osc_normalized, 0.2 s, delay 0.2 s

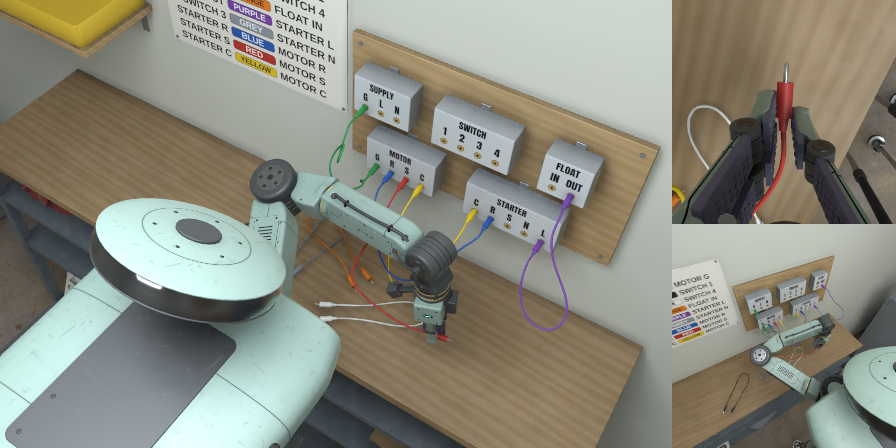R 515 -190 119, 5 -8 -100, -95 -30 -3, 11. Base. Camera -238 -488 1410, 52 37 -77, 56 -83 -1

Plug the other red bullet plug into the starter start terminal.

[0.047, -0.038, 0.217, -0.014, -0.036, 0.422, 1.00, 0.000, 0.000, 0.000]
